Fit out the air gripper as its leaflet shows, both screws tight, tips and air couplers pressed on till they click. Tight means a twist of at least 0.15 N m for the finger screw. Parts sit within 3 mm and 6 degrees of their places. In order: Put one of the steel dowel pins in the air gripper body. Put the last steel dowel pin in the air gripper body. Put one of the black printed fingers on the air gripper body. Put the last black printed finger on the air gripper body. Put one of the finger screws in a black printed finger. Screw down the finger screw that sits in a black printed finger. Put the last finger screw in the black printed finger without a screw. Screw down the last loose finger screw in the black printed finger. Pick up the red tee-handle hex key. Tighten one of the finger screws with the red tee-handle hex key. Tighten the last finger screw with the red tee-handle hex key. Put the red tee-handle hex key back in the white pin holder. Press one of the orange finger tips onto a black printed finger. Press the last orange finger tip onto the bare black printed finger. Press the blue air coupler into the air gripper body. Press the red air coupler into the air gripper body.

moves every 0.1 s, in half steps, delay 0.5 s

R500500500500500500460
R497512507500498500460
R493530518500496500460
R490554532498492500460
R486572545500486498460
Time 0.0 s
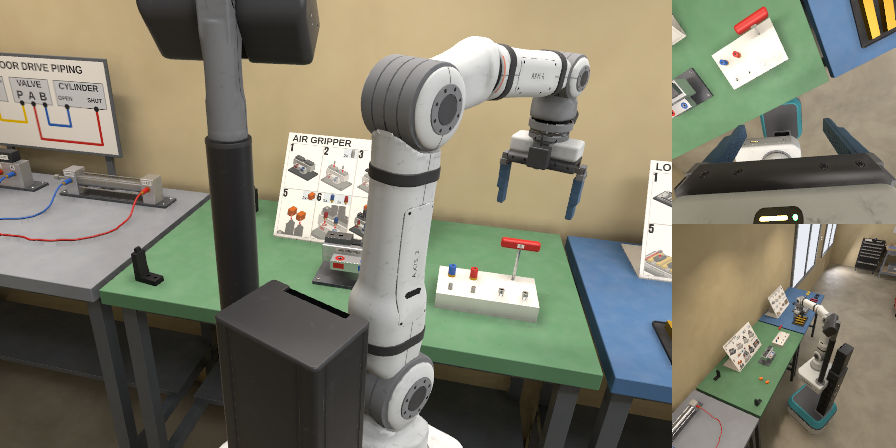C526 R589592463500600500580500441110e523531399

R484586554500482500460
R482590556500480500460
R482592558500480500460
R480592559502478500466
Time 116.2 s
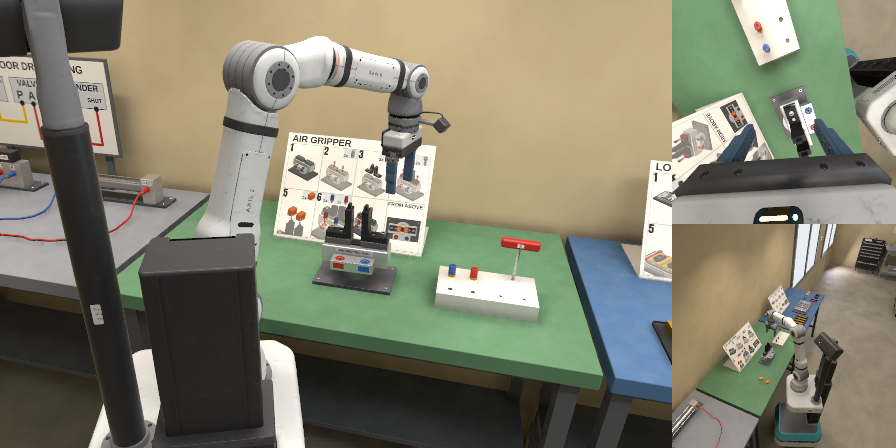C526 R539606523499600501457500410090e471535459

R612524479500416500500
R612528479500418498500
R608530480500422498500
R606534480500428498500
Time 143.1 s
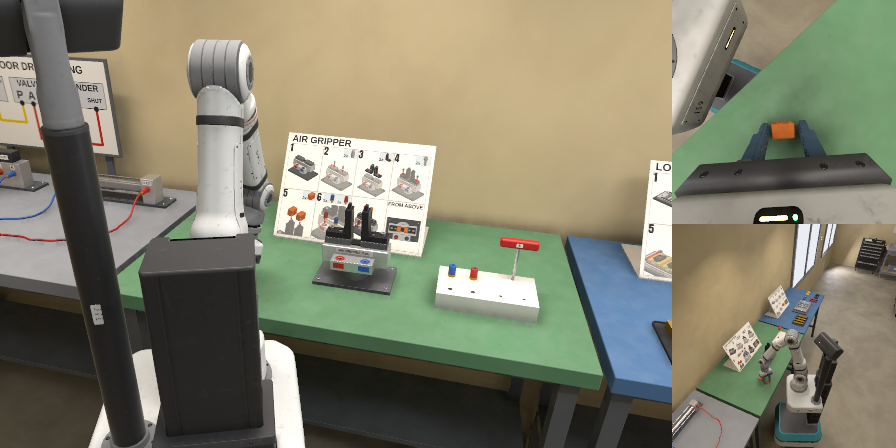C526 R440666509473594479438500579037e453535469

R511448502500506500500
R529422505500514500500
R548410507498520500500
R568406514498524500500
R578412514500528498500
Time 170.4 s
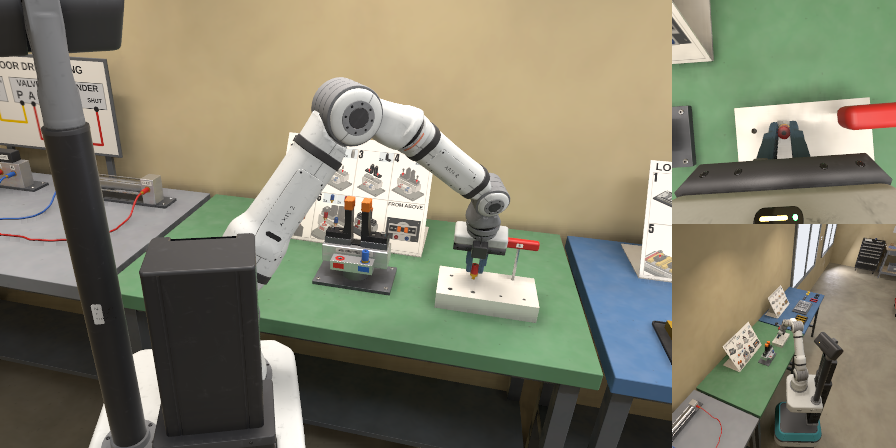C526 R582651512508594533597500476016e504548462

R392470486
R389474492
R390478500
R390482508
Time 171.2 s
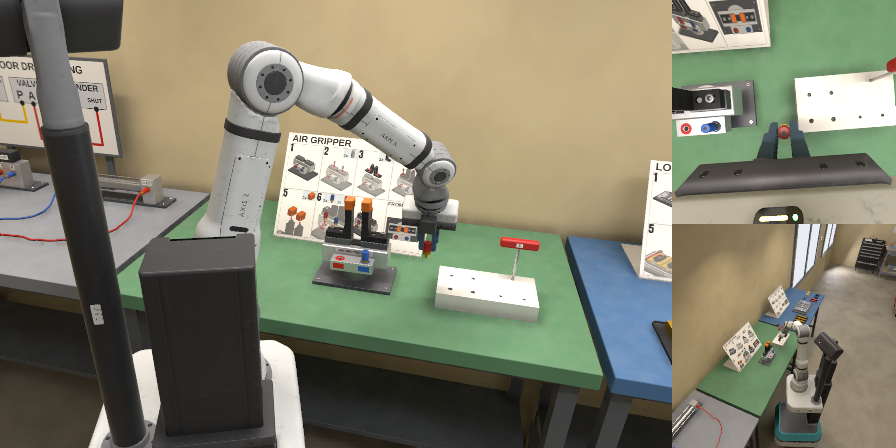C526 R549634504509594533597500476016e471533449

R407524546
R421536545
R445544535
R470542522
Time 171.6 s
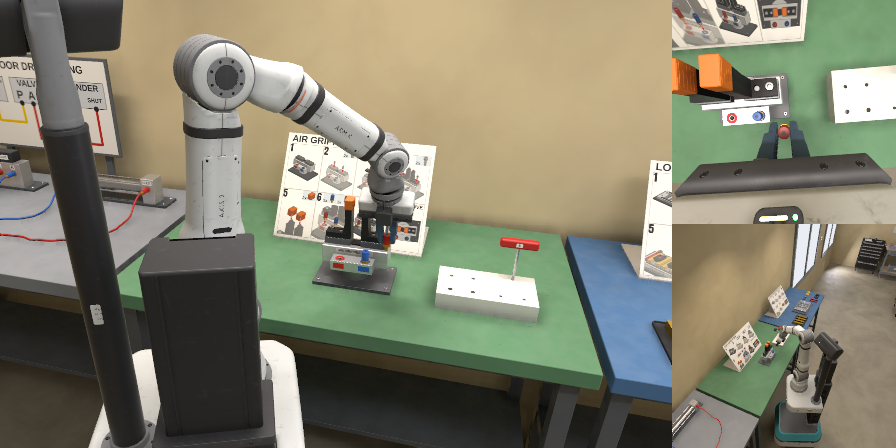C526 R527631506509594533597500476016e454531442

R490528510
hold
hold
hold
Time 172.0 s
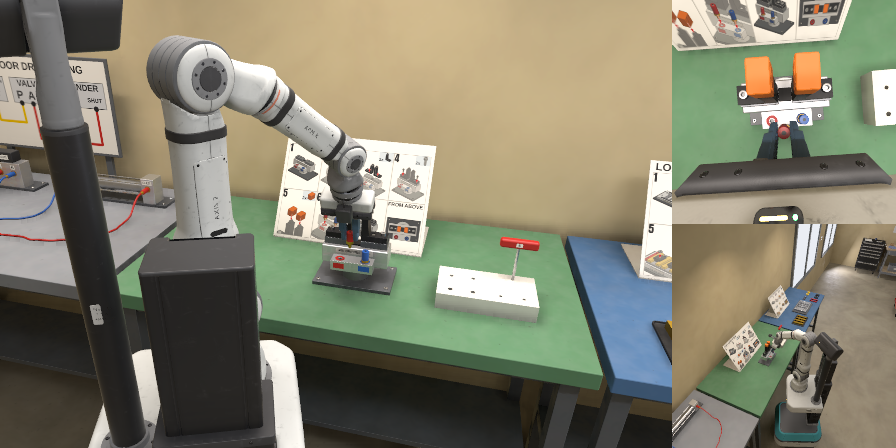C526 R508635514509594533597500476016e450531437

R500500500
hold
hold
R502504500
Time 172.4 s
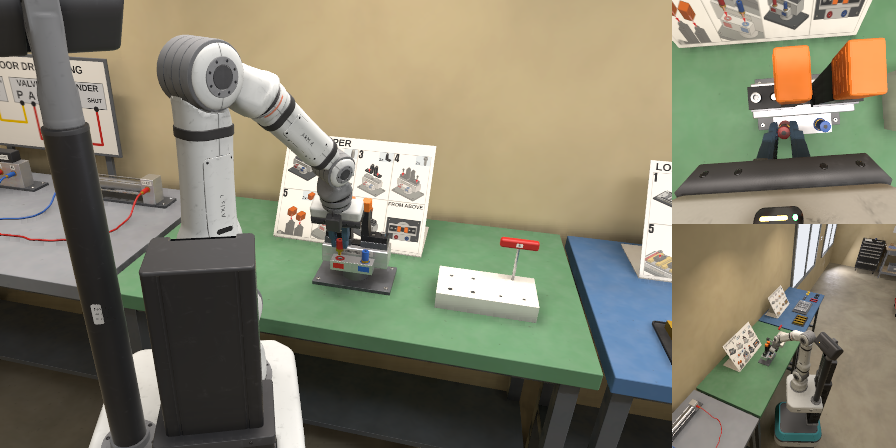C526 R504641517508594533597500476016e452531440

R502510502500502500500
R502514502
R500514500
R500512498
R500510500
R500506500
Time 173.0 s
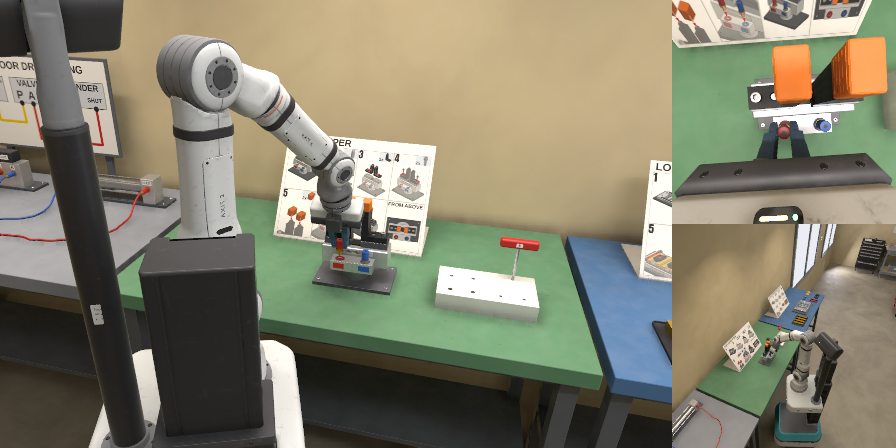C526 R504641517508594533597500476016e452531440

hold
hold
R500506500
R500512500
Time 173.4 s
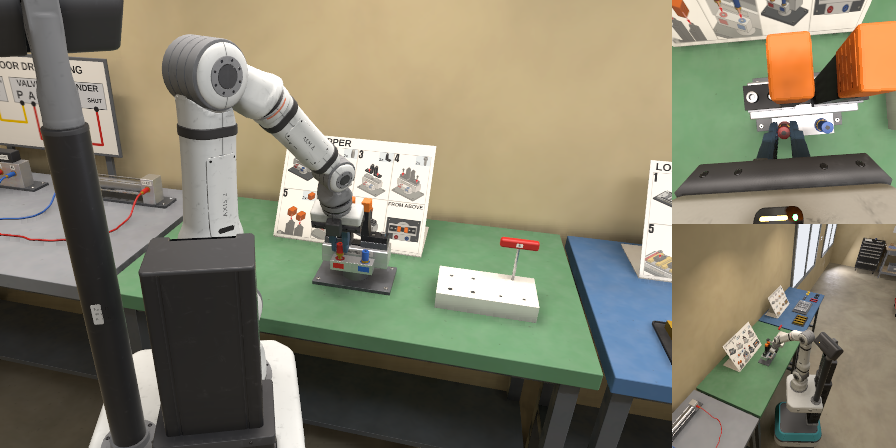C526 R504644517508594533597500475016e453531442

R500516500
R500514500
hold
hold
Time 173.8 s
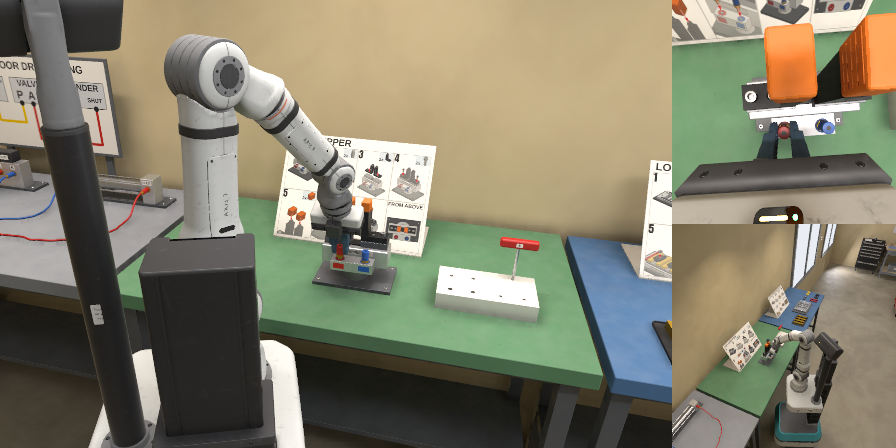C526 R504645517508594533597500475016e454531442

R500508500
R500502500
R500500500
R500496500
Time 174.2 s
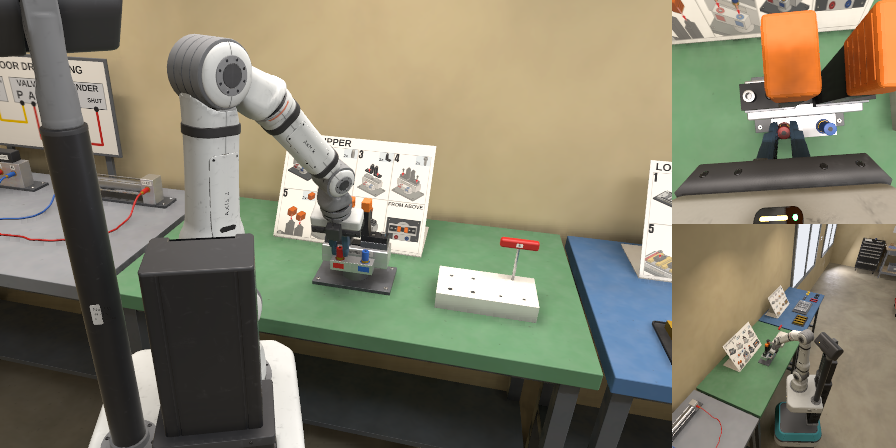C526 R504646517509594533597500475016e455531444

hold
hold
R500496500500500500515
hold
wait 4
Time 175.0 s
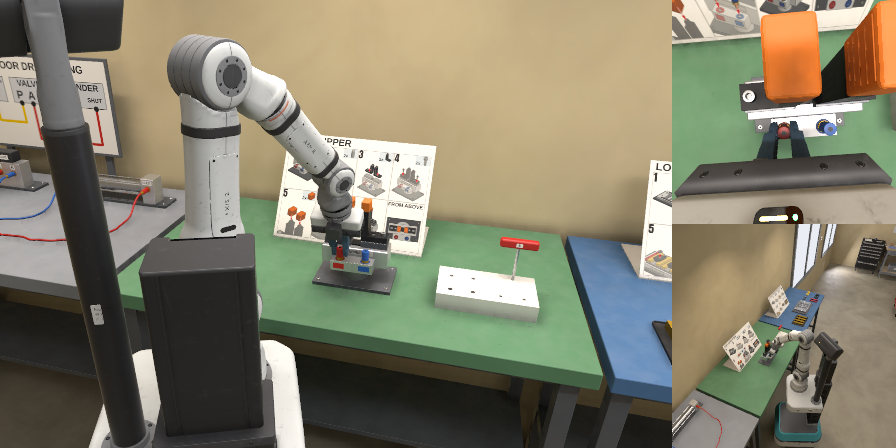C526 R504646517508594533597500475016e455531443

R499480496498500500500
R499460492496500501529
R494446479488500502500
R489446465481500506500
R490452457475500507500
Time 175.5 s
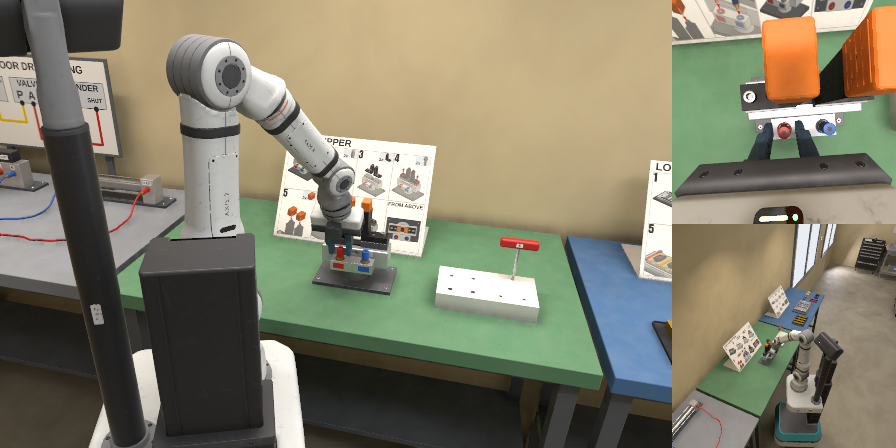C526 R504646517508594533597500475031e454531443

R489460451471500507500
R488464449471500507500
R489466453473500507500
R491472461477500506500
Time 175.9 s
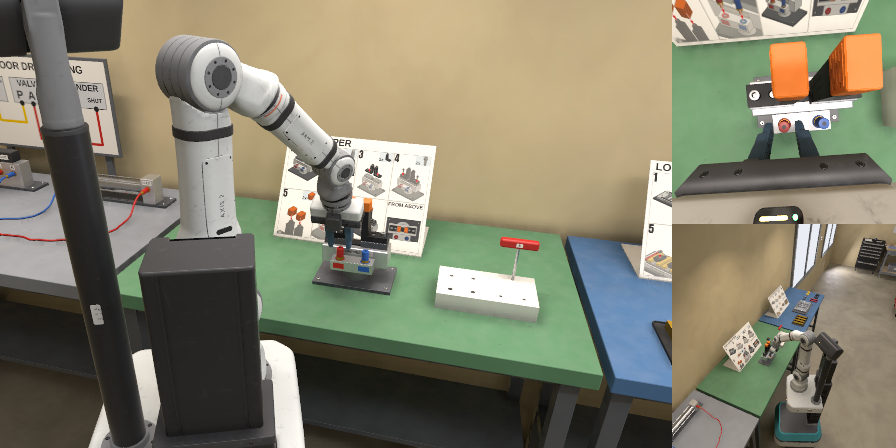C526 R504639515508595530597500475031e451531439

R493482473482500503500
R495492487490500502500
hold
hold
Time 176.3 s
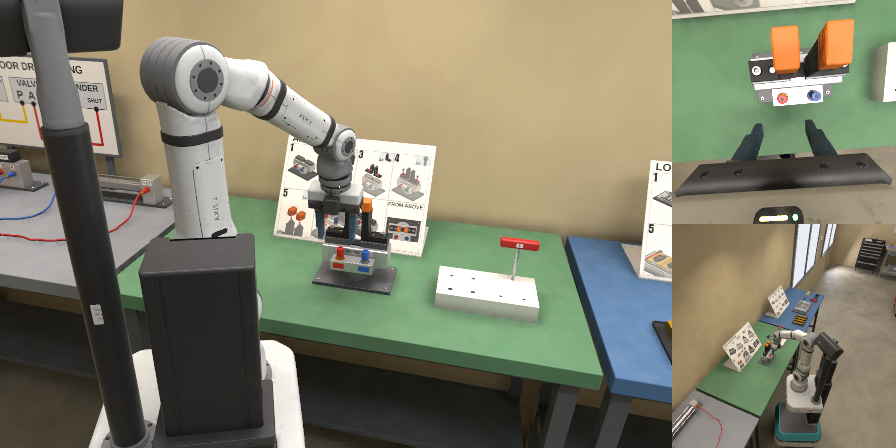C526 R501631506503599512597500475060e447531435

hold
hold
hold
hold
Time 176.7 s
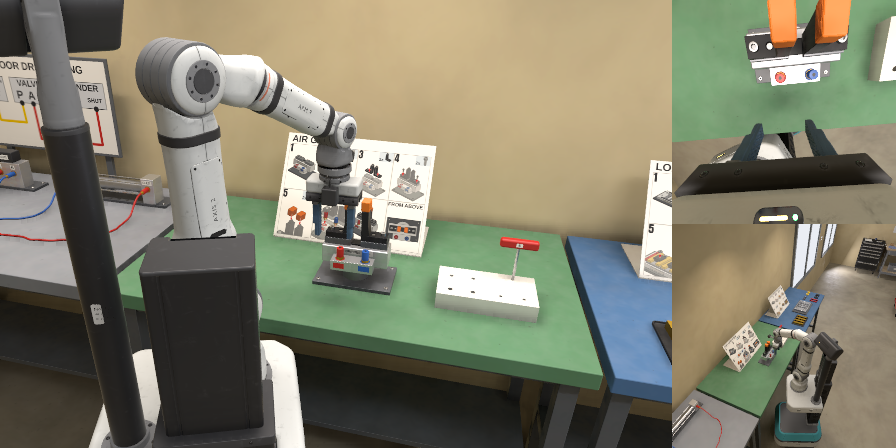C526 R500626500500600500597500475060e447531434

hold
hold
hold
hold
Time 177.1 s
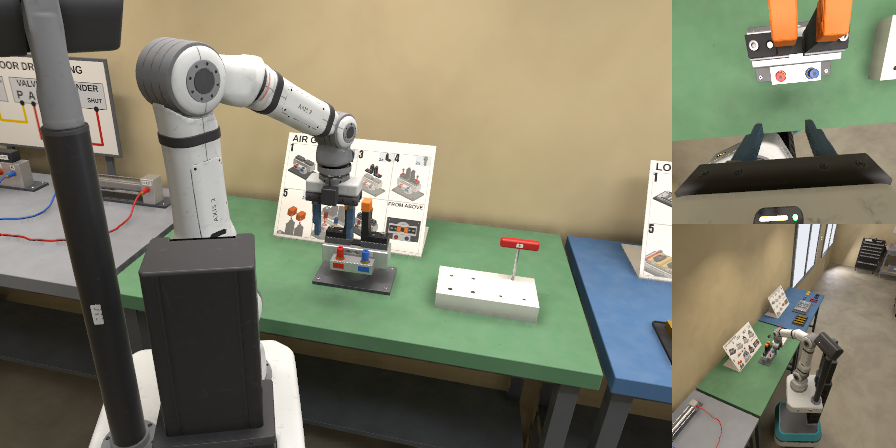C526 R500626500500600500597500475060e447531434

hold
hold
hold
hold
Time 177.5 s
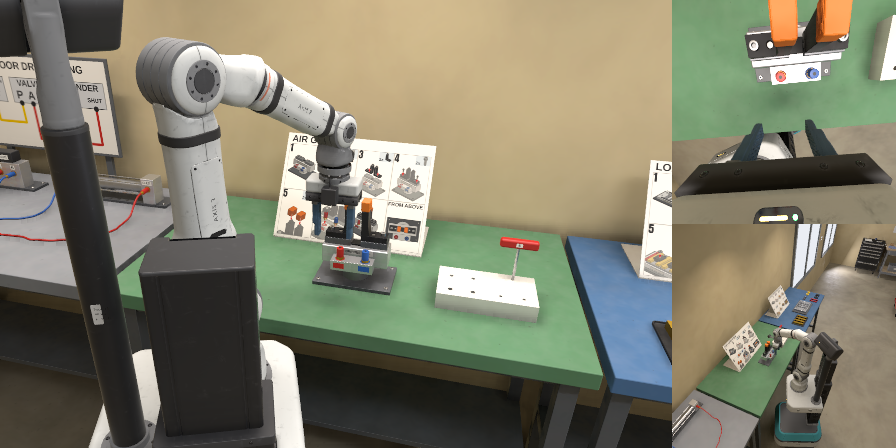C526 R500626500500600500597500475060e447531434

hold
hold
hold
hold
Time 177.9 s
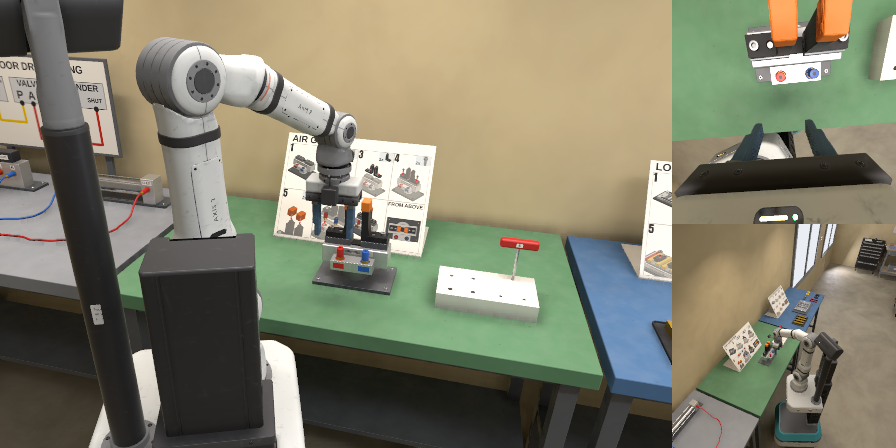C526 R500626500500600500597500475060e447531434

done
